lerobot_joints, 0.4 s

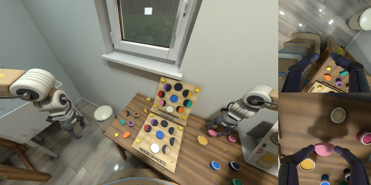R joints 94 62 -119 96 -64 -1 -123, 349 -450 61, 0 0 -100, -41 -91 0, 45, tips 0 -32 146, 0 30 146. L joints 110 47 -119 127 -70 2 -5, 308 299 147, 0 0 -100, 99 13 0, 27, tips 0 22 146, 0 -21 147. Torso joints 567. Base. Camera 100 -1 622, 73 1 -69, 1 -100 0
{"right_j1.pos": 93.9, "right_j2.pos": 62.0, "right_j3.pos": -119.0, "right_j4.pos": 96.0, "right_j5.pos": -63.5, "right_j6.pos": -1.3, "right_j7.pos": -122.7, "right_grip.pos": 35, "right_thumb_x.pos": 0.0, "right_thumb_y.pos": -31.5, "right_thumb_z.pos": 145.8, "right_index_x.pos": 0.0, "right_index_y.pos": 29.6, "right_index_z.pos": 146.4, "left_j1.pos": 109.7, "left_j2.pos": 46.7, "left_j3.pos": -119.1, "left_j4.pos": 127.0, "left_j5.pos": -70.4, "left_j6.pos": 1.7, "left_j7.pos": -5.4, "left_grip.pos": 21, "left_thumb_x.pos": 0.0, "left_thumb_y.pos": 21.8, "left_thumb_z.pos": 146.3, "left_index_x.pos": 0.0, "left_index_y.pos": -21.3, "left_index_z.pos": 147.2, "t1.pos": 567.4, "forward.pos": 0.0, "left.pos": 0.0, "turn_left.pos": 0.0}

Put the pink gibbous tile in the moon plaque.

{"right_j1.pos": 92.6, "right_j2.pos": 50.0, "right_j3.pos": -113.3, "right_j4.pos": 109.2, "right_j5.pos": -69.2, "right_j6.pos": -5.6, "right_j7.pos": -72.4, "right_grip.pos": 24, "right_thumb_x.pos": 0.0, "right_thumb_y.pos": -22.0, "right_thumb_z.pos": 143.9, "right_index_x.pos": 0.0, "right_index_y.pos": 16.1, "right_index_z.pos": 143.4, "left_j1.pos": 110.3, "left_j2.pos": 46.8, "left_j3.pos": -118.8, "left_j4.pos": 127.2, "left_j5.pos": -70.7, "left_j6.pos": 2.3, "left_j7.pos": -5.3, "left_grip.pos": 21, "left_thumb_x.pos": 0.0, "left_thumb_y.pos": 22.2, "left_thumb_z.pos": 146.3, "left_index_x.pos": 0.0, "left_index_y.pos": -22.3, "left_index_z.pos": 147.8, "t1.pos": 563.8, "forward.pos": 0.1, "left.pos": -0.2, "turn_left.pos": 0.0}
